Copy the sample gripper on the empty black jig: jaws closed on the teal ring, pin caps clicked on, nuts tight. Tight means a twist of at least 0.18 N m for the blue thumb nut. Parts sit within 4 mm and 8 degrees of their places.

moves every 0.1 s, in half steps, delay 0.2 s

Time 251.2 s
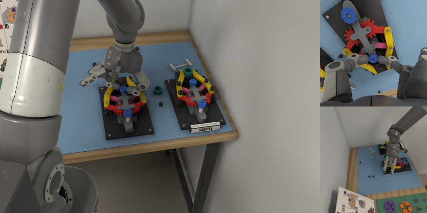C545 R481699465495600502404495529021t500476658i530624658m500520660r470622659e464559398

Ri500492506r500495504
R500500500498508501500i500492506r500498501
R500502500500520500500i500492505
R500502500500544500500i500493504r500499500
R501500502500572500500t500506498i500495503r500495503
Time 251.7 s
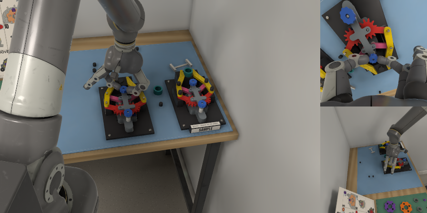C545 R481699465495600502405495532019t500477657i530611668m500519659r470609670e464559399

R501502502500592500500i500494503r500493504
R500500500500604500500
R500500500500606500500
R503502500500606500500i500495502r500497502e449506512
R503502500500608500500
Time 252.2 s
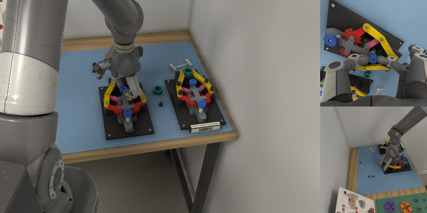C545 R481699465497600504450495586019t500477657i530601674m500519659r470602673e456558400

R501502502500608500500i500495502
R502500499500600500500r500500499
R502500499499586498500m500491496r500501499
R500502500499562498500t500503499i500501500m500496498r500501500
R501502502500534500500t500499500m500500499
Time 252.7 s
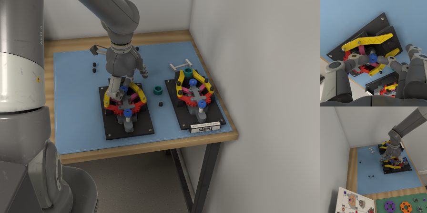C545 R482699465502600505548495588019t500477657i530595676m500519659r470599675e442561403

R501500502500504500500t500498500m500501500r500499501
R500498500500476500500t500497500m500503500
R500498500500446500500t500497500m500504500
R500500500500418500500t500497500
R500500500500402500500
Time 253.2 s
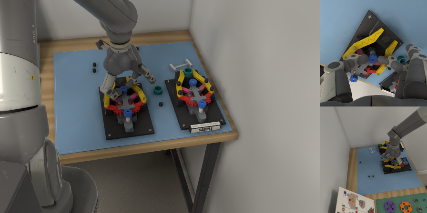C545 R482699465504600504566495575023t500474657i530596676m500521659r470600675e439562404

R500500500500396500500t500499500i500507496m500501500r500506496
R500498500501394502500i500516491m500501500r500511493e545494490
R499500498498394501500i500517490m500501501r500512492
R499500498500394500500i500516489m500501501r500513491
R500500500500396500500t500502501i500515488m500499501r500516488
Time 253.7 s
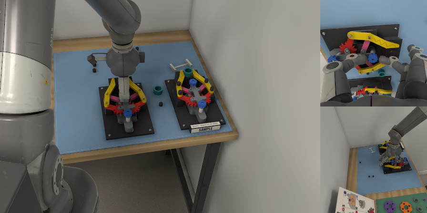C545 R482699465499600505480495598029t500472657i530603672m500524659r470605672e452559400

R500498500500406500500t500506501i500511491m500495500
R500500500498422501500
R500500500498448501500m500495500
R500500500501472502500t500499500m500499500
R500502500501494502500t500501499i500498502m500495498r500498501
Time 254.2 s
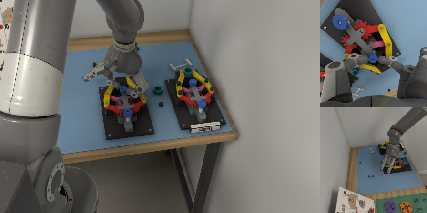C545 R481699465496600502410495542023t500475658i530624657m500521660r470624658e462559399

R500504500500516500500t500504497i500493506m500491495r500494505
R500504500500546500500t500506496m500489494r500493506
R500502500500574500500t500505497i500492506m500490495r500492506
R500500500500592500500t500506498i500492506m500489496r500492506
R500500500500602500500i500492506r500492506
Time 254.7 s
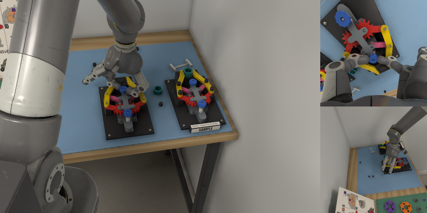C545 R481700465495600503412495546020t500477657i530619661m500519659r470620661e463559399

R502500499500606500500i500492505r500492505e449502509
R503500500500608500500i500492505r500492505
R501500502499608498500i500492505r500492505
R501500502499608498500i500492505r500492505
R500500500500598500500i500492504r500493504
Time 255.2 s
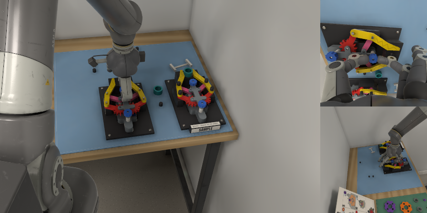C545 R482699465499600505489495599019t500477657i530607670m500519659r470607670e451559401

R500500500500586500500i500496502m500491496r500497502
R502500499500562500500t500503499i500501500m500496498r500501499
R500500500502534499500t500499500i500505498m500500499r500504498
R500500500500504500500t500498500m500501500r500503498
R501500502500478500500t500497500m500502500
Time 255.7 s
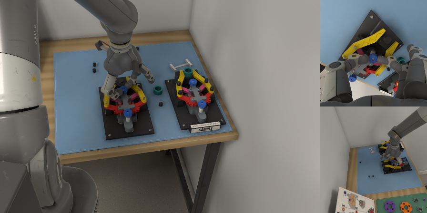C545 R482699465503600504568495573019t500476657i530600674m500519660r470600675e439562404

R500500500500446500500t500496500m500503500
R500498500500418500500m500503500
R500498500500402500500e544488489
R500500500500396500500t500499500i500509494m500502500r500509494
R499500498500394500500t500501500i500515490m500502500r500515490
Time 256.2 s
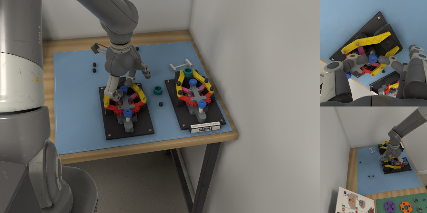C545 R482699465502600505540495591027t500472657i530603673m500523660r470603673e444560402

R500500500500394500500t500501500i500516488r500516489
R500500500500394500500i500511492r500512491
R500500500498396501500t500502500i500508493m500499500r500509493
R500498500498406501500t500505500m500495500
R499500498500422500500e523502497
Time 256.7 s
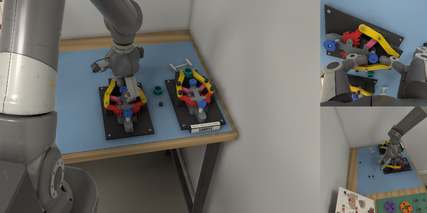C545 R482699465498600504442495582029t500472657i530617663m500525660r470619662e457558399

R499500498501448502500i500502498m500495500
R500500500500470500500t500498500m500499500
R503500500500486500500t500501499i500499500m500496498r500499501
Rt500504498i500497503m500491496r500495505
Rt500506497i500494505m500489494r500491508
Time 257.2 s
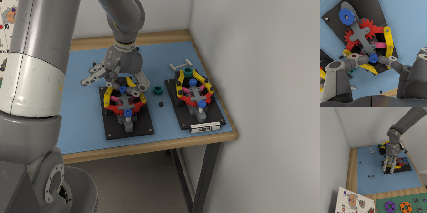C545 R482699465495600502405495531022t500476658i530623659m500521660r470625657e464559398

R500500500i500493506m500490495r500491507
Rt500507497i500492506m500489495r500492506
Rt500507498i500493505r500492506
R500500500500506500500i500496503r500492505
R500500500500516500500r500492505
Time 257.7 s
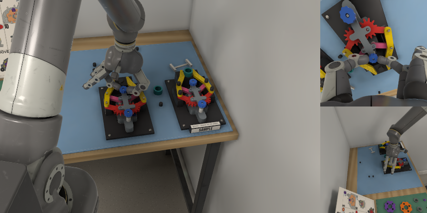C545 R481699465495600502405495529020t500476657i530613667m500519659r470614665e464559398

R500502500500536500500
R500502500500564500500r500494503
R500502500500586500500
R500502500500600500500i500499500r500495503
R500500500500606500500r500494503
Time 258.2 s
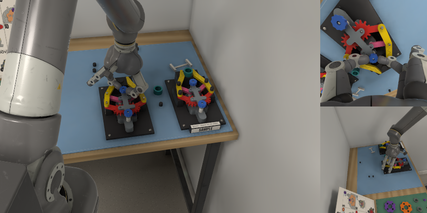C545 R482699465496600503417495556019t500477657i530609670m500520659r470604672e461559399

R500500500500608500500e447504510
R501502502500608500500i500495503r500498501
R501502502500608500500i500493504r500498501
R501500502500602500500
R501500502499590498500
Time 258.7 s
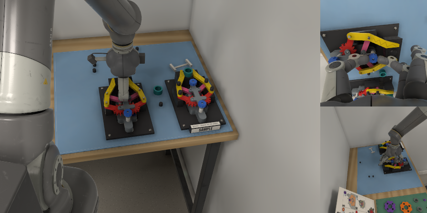C545 R482699465500600505504495600019t500477657i530606671m500519659r470597676e449559401

R500502500499570498500t500503499i500499500m500494498r500500499
R501502502500542500500t500501500i500502499m500499500r500501500
R501500502500512500500t500499500m500501500
R501500502500484500500t500498500m500503500r500501500
R500500500500456500500t500496500m500504500
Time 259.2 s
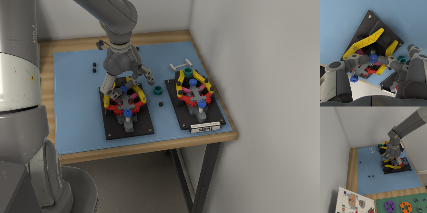C545 R482699465504600504571495570020t500476657i530600674m500520660r470596676e439562404

R500500500500426500500e533490490
R500500500500406500500
R500500500500396500500t500499500i500503498r500503498
R500498500500394500500i500512492m500501500r500515491
R500498500500394500500i500514490r500520487
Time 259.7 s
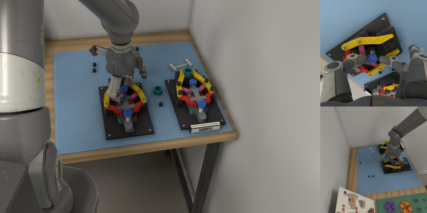C545 R482699465502600505527495596028t500472657i530603673m500524660r470597676e445560402

R499500498500394500500i500515489m500501500
R499500498498394501500i500511491m500501500r500514490
R500500500498402501500t500506500i500508493m500495500r500510492e535502496
R500500500501418502500i500505496m500495500
R499500498501440502500m500495500r500502498
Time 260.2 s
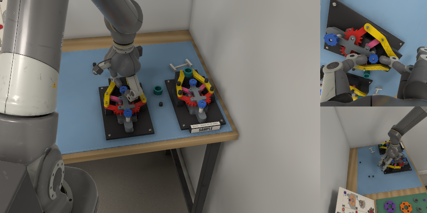C545 R482699465497600504431495572030t500472657i530620661m500525660r470618662e459559399

R500500500500464500500t500498500m500495500
Rt500500499i500498501m500496498r500503497
R500502500500510500500t500503498i500495504m500492496r500499500
R502502499500536500500t500507497i500493506m500490494r500495504
R501502502500566500500i500492506r500493505
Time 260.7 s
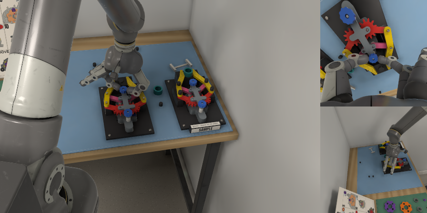C545 R481699465495600502405495531022t500475658i530624657m500520660r470621660e464559398

R501500502500588500500t500507498i500492506m500489496r500495504
R500500500500600500500i500492506r500497502
R500500500500606500500i500492505r500499501e452500509
R501500502500608500500i500492505
R501500502500608500500i500492505m500489495r500498501
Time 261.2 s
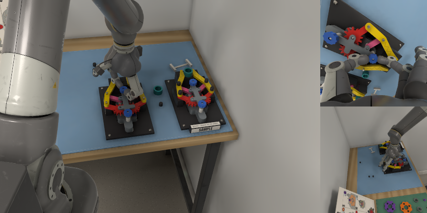C545 R481700465497600504444495583019t500477657i530613666m500519660r470610669e457559399

R503500500500606500500i500492505
R503502500500602500500i500492505r500498501
R502502499500592500500i500493504r500496502e448516515
R502500499500570500500t500503498i500498501m500494497r500498501
R500500500499542498500t500501500i500504498m500499500r500501499
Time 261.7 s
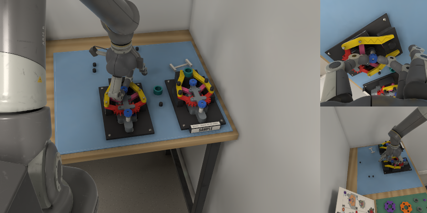C545 R482700465502600505543495590019t500477657i530601674m500519660r470607671e444560403

R502500499500512500500t500499500i500505497m500501500
R500500500500484500500t500497500m500503500
R500500500500456500500t500496500m500503500
R500500500500426500500t500496500m500503500
R500498500500406500500
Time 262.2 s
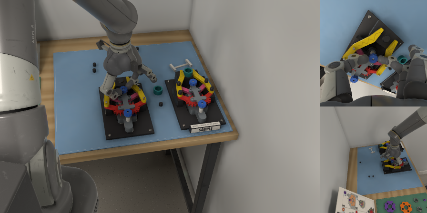C545 R482699465504600504568495573023t500475658i530602673m500521660r470607670e438562404

R500498500500396500500t500499500i500511493m500503500r500509494
R500500500500394500500i500515490r500513491
R500500500500394500500i500515489r500513490
R500500500498394501500i500512491r500509493
R497498500498396501500i500508494r500506495
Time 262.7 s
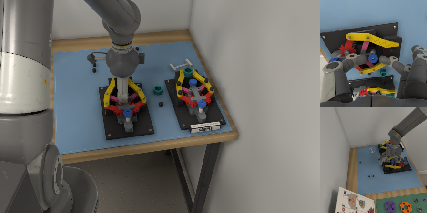C545 R482699465500600505486495599030t500471657i530611667m500525660r470614666e451559401

R499500498501402502500t500506501i500505496m500495500r500504497e534500494
R499500498501418502500
R500500500500440500500t500505500m500495500
R501500502500464500500t500500499m500495500
R500500500500482500500m500498499
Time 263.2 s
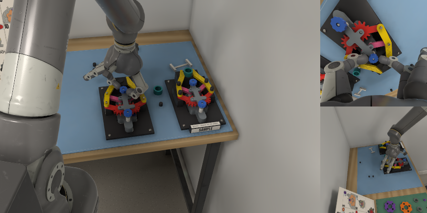C545 R481699465495600503412495546024t500475658i530624658m500522660r470624657e462559399

R500500500t500502498i500496503m500494496r500498502
Rt500505497i500493506m500490494r500493506
Rt500506497i500492506m500489494r500492506
Rt500507498i500492506m500489496r500492506
R500500500500502500500t500507498i500492506r500492506
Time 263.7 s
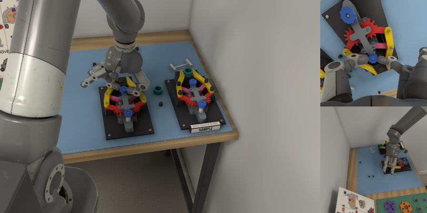C545 R481699465495600502405495529021t500476657i530621660m500519659r470622659e464559398

R500500500500512500500i500492505r500492505
R500502500500528500500i500492505m500489495r500492505
R500502500500556500500i500492505r500492505
R501502502500582500500i500492505r500492505
R501500502500598500500i500492505r500492505
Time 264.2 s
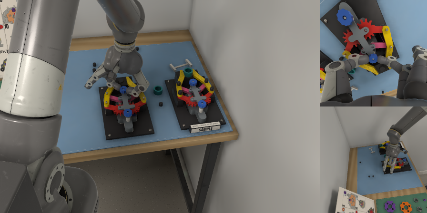C545 R481700465495600502408495540019t500477657i530608669m500519660r470609669e463559399

R500500500500604500500i500492504r500493504
R502502499500606500500
R503500500500608500500
R503500500500608500500i500498501e444510513
R500502500500604500500
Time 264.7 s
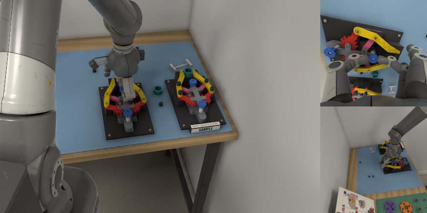C545 R482700465499600505476495597019t500477657i530597675m500519660r470598675e453559400

R500502500500594500500
R503500500500578500500t500504498m500492496r500499500
R503500500500550500500t500501499m500498499r500499500
R500500500500522500500t500499500i500501500m500501500r500501500
R500500500500494500500t500498500m500502500r500501500
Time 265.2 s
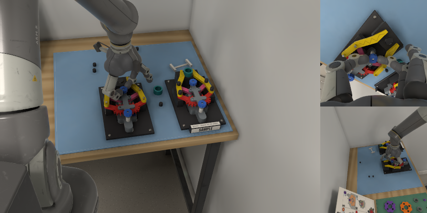C545 R482700465503600504564495576019t500477657i530595676m500519660r470597676e440562404

R500500500500466500500t500497500m500503500
R500498500500434500500t500496500m500504500
R500498500500410500500
R500500500500398500500t500499500i500506496m500503500r500506497
R500500500500394500500i500515491r500514491
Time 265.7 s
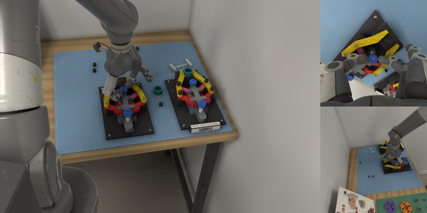C545 R482699465502600505550495586026t500473657i530596676m500523660r470598676e442561403

R500500500500394500500i500517490r500519487e544494491
R499500498500394500500i500519488r500518487
R497500500500394500500i500514490r500513490
R500498500500398500500t500505501i500510492m500495500r500509493
R500498500500414500500
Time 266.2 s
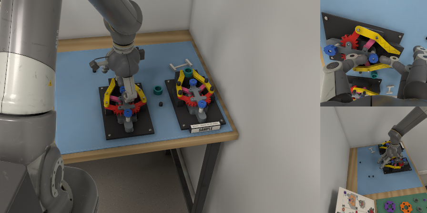C545 R482700465498600505462495593030t500472657i530612667m500525660r470613666e455559400

R500500500498432501500m500495500
R500502500498456501500t500504500m500495500
R500502500500480500500t500500499m500498499
R500502500500504500500t500502498i500498502m500494497r500497503
R500502500500528500500t500505497i500494505m500490495r500493506
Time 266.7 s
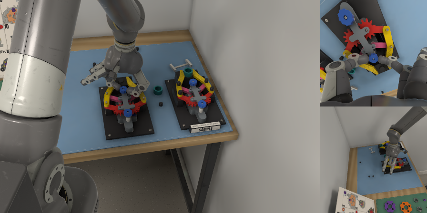C545 R482699465495600501406495533022t500476658i530624658m500521660r470625657e464559398

R500502500500558500500t500506497i500491508m500489495r500491508
R500500500500582500500t500507497i500492507m500489495r500492506e465498507
R500500500500598500500i500492506r500492506
R500500500500604500500i500493505r500492506
R502500499500596500500i500495503r500492505
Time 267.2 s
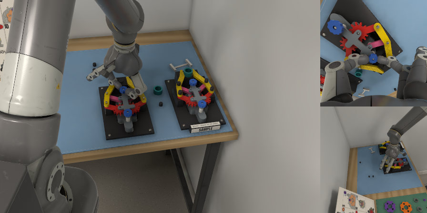C545 R481700465496600503419495559020t500476657i530617663m500519659r470618663e460559399

R502500499500580500500r500493505
R501500502502552499500
R501500502502526499500i500504498r500496502
R500500500r500501499
hold
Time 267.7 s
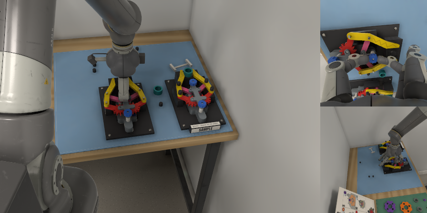C545 R482700465500600505495495600019t500477657i530603673m500519659r470607671e450559401

Rr500498501
Ri500499500
Rt500504498i500499500m500492497r500497501
Rt500501499m500498499r500502499
Rt500499500i500501500m500501500r500504498
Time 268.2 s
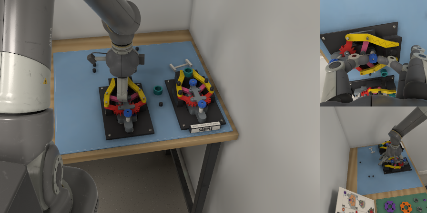C545 R482700465500600506499494600019t500477657i530607671m500519659r470604673e450559401

Rt500498500m500502500
Rt500497500m500503500
Rt500496500m500503499
Rm500503500
Rt500498500i500506495m500503500r500507495
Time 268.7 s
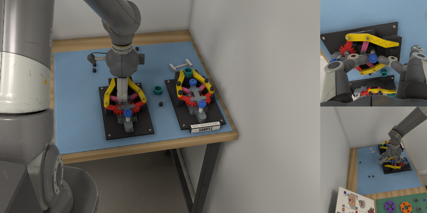C545 R482700465500600506499494600024t500474657i530608671m500521660r470607671e450559401

R500500500498494501500t500500501m500502501r500511492
R500498500498480501500i500513490r500511492
R500498500500458500500i500514489r500511491
R502498499500430500500i500510492
R500500500500408500500i500506495r500505495e534500494
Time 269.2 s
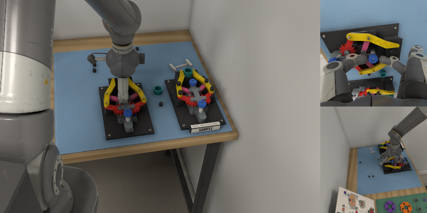C545 R482700465499600505492495600030t500472658i530610669m500525660r470616664e451559401

R500500500500400500500i500505496r500503497
R499500498500402500500t500505500i500508493m500495500
R500500500501416502500
R500500500500438503500t500505500m500495500
R500500500498462501500t500499500m500495500
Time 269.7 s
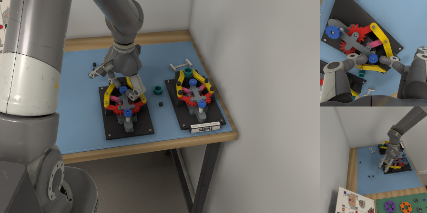C545 R481700465496600503420495560028t500473658i530620661m500524660r470624657e460559399

R500500500500480500500t500502498i500503497m500494497r500499501
Rt500507496i500499500m500487493r500495504
R502502499500502500500t500513493i500495504m500481488r500492506
R502502499500512500500i500493505r500492506
R500500500500528500500t500513494i500495504m500480490r500492506
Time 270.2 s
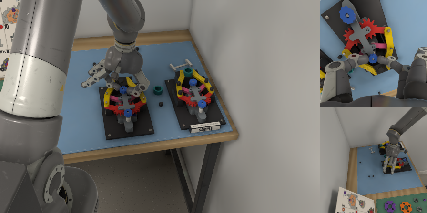C545 R481700465495600501405495529021t500476658i530621661m500519660r470624658e465559399

R500498500500552500500i500497502r500492505
R500500500500566500500i500499500r500492505
R500500500500566500500i500499501r500492505
R500498500500564500500i500496502r500494504e466500506
R500500500499562498500i500494503r500494504
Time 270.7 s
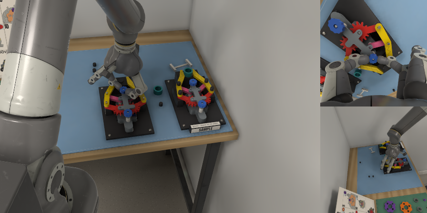C545 R482700465496600503421495561018t500477657i530609670m500519659r470610667e461559399

R500500500499560498500i500496502r500494504
R500500500500558500500i500495503r500493504
R500500500500550500500i500494503r500493504
R500500500500536500500
R501500502500522500500
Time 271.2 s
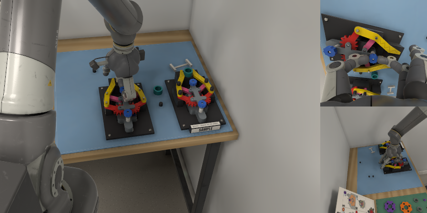C545 R482700465498600504469495595018t500477657i530603673m500519659r470600674e453559401

R500500500500510500500i500497501r500498501
hold
hold
Rt500507497m500487494
Rt500501499i500501500m500497499r500501500
Rt500499500m500501500
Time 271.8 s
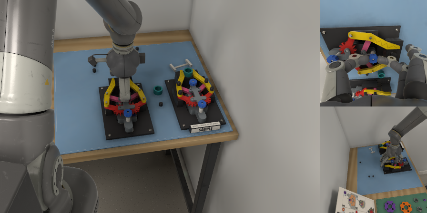C545 R482700465499600505487495599019t500477657i530595676m500519659r470595676e451559401

R500500500t500498500m500502500
Rt500497500m500503500r500499500
Rt500495501i500505497m500505500r500505497
Rt500495501i500515491m500505500r500515491
Rt500506500i500527481m500496500r500529481
R500500500500500497500t500507500i500523484m500495500
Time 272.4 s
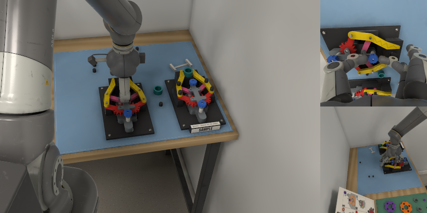C545 R482700465499600505488495599028t500473657i530599674m500524660r470598675e451559401

hold
Rt500499500m500499500
R501500502500502500500t500504498i500498502m500491496r500499501
R501500502500508500500t500509495i500494505m500483491r500495505
R500500500500516500500t500513493i500491508m500479488r500492507
